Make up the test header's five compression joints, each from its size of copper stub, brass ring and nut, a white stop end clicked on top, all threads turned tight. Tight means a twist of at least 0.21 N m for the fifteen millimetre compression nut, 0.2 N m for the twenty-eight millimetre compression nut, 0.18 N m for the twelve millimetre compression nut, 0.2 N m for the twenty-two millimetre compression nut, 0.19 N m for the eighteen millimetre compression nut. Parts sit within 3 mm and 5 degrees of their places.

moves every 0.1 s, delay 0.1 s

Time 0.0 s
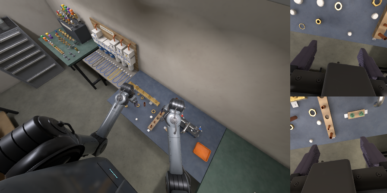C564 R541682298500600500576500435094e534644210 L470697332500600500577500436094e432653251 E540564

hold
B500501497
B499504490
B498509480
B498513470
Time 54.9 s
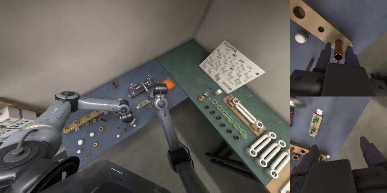C569 R522681308500600500592500462094e542642222 L471720278500600500588501453034e403621289 E522569

hold
hold
hold
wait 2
L500491500
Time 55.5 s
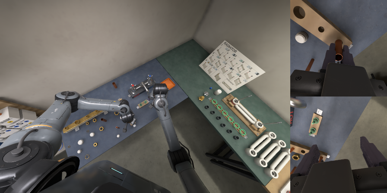C569 R522681308500600500592500462094e542642222 L471720278500600500588501453017e403621289 E522569

L500480500e497491506
L497469502500498500500e495486509
L491463506499496500500
L477470513499491500500
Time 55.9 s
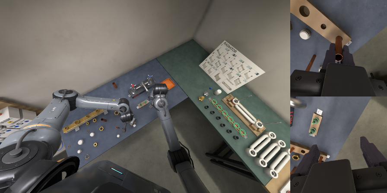C569 R522681308500600500592500462094e542642222 L471713278500600501589500454017e402618291 E522569

L463481522500486500500
L452487528500481500500
L447489531500479500500
L445491532500479500500
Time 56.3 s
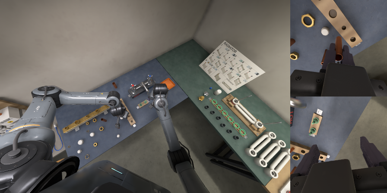C569 R522681308500600500592500462094e542642222 L456702287500600500596500473017e387607289 E522569

L445494532500478500500
L445497532500478500500
L447500531500479500500
L454503528500482500500
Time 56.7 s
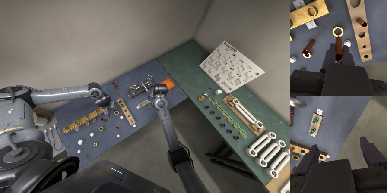C569 R522681308500600500592500462094e542642222 L432700301500600500600500506017e370594282 E522569

L463504523501485500500
L474504515501490501500
L484503509500494501500
L493501504500497500500
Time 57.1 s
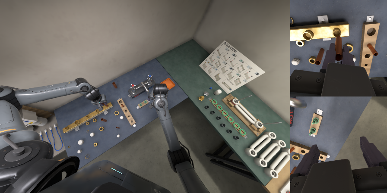C569 R522681308500600500592500462094e542642222 L415701311500600500596500529017e365588278 E522569

L499500501
hold
hold
hold
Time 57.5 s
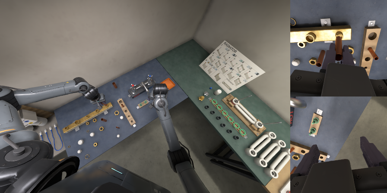C569 R522681308500600500592500462094e542642222 L414701312500600500595500531017e365588278 E522569

L500502500
L500505501
L501505501
L501504500
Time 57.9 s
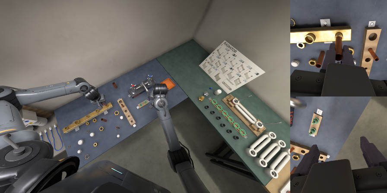C569 R522681308500600500592500462094e542642222 L414703313500600500595500531017e365588278 E522569

L500504500e502500503
L499504500
L500504500
L500505500
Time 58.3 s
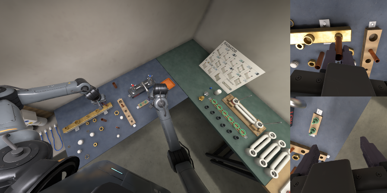C569 R522681308500600500592500462094e542642222 L414704313500600500595500531017e366589279 E522569

L500505500
L500505500
L500505500
L500505500
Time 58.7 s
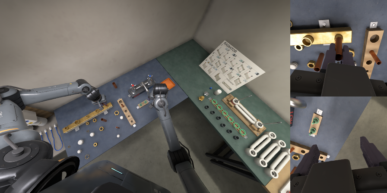C569 R522681308500600500592500462094e542642222 L414707313500600500595500531017e367590279 E522569

L500504500
L500503500
L500503500
L500503500
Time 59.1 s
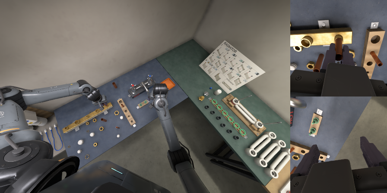C569 R522681308500600500592500462094e542642222 L414708313500600500595500531017e367591279 E522569

L500500500
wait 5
L500500500500500500510
hold
hold
hold
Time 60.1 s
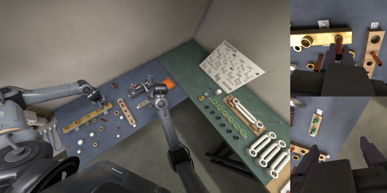C569 R522681308500600500592500462094e542642222 L414708313500600500595500531017e367591279 E522569

hold
hold
L500497500
L500490500
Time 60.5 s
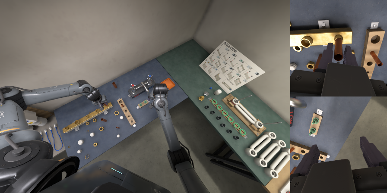C569 R522681308500600500592500462094e542642222 L414708313500600500595500531027e367591279 E522569

L499481500
L496471499500503500500
L490469495499510500511
L476481488499523500500
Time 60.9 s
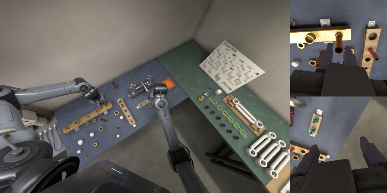C569 R522681308500600500592500462094e542642222 L413700312500600501596500530027e364586278 E522569

L464493482500535500500
L455500476500544500500
L450502475500549500500
L447503474500552500500
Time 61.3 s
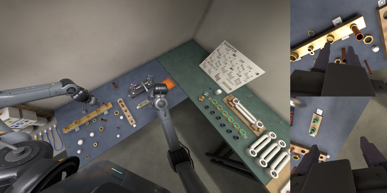C569 R522681308500600500592500462094e542642222 L399695305500600500598500481038e357575270 E522569

L447503474500552500500
L448503474500552500500
L448503474500553500500
L448503474500552500500
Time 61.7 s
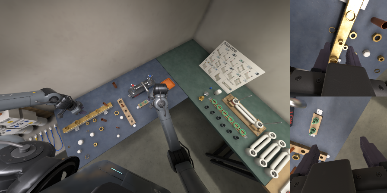C569 R522681308500600500592500462094e542642222 L376696294500600500556500417038e353563262 E522569

L447503474500552500500e498487491
L448504474500552500500
L449508474500552500500
L450516474500550500500
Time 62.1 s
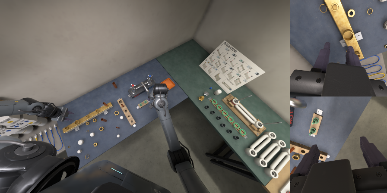C569 R522681308500600500592500462094e542642222 L352698283500600500481500402038e352557258 E522569

L454527477500546500500
L464540482500537500500
L475547487500526500500
L487546493501514501500
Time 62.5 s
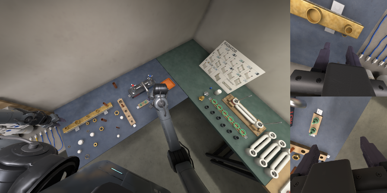C569 R522681308500600500592500462094e542642222 L332710273500600499424500435038e353567261 E522569

L495538497501506501500
L500526500
L500515500
L500507501
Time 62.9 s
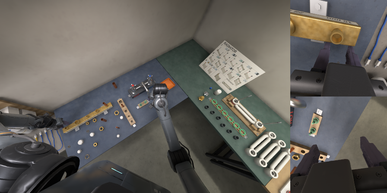C569 R522681308500600500592500462094e542642222 L329726271500600500415500447038e356585263 E522569

hold
hold
hold
L499508501
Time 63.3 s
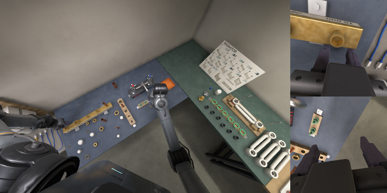C569 R522681308500600500592500462094e542642222 L329728271500600500415500447038e356587263 E522569

L499517502
L500519501
L500515500
L499508500
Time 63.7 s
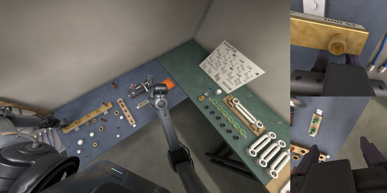C569 R522681308500600500592500462094e542642222 L329734271500600500416500446038e358593263 E522569

hold
hold
L500500500500500500462
hold
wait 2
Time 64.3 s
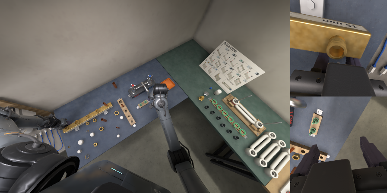C569 R522681308500600500592500462094e542642222 L328736271500600500416500447038e359596262 E522569

hold
hold
hold
hold
L500491500
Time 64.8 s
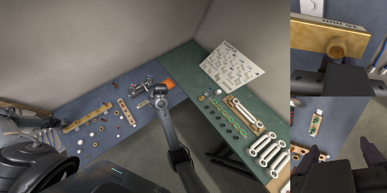C569 R522681308500600500592500462094e542642222 L328736271500600500416500447021e359596262 E522569

L500480500
L501463502500498500500
L506450503500494500500
L514444507500486500500
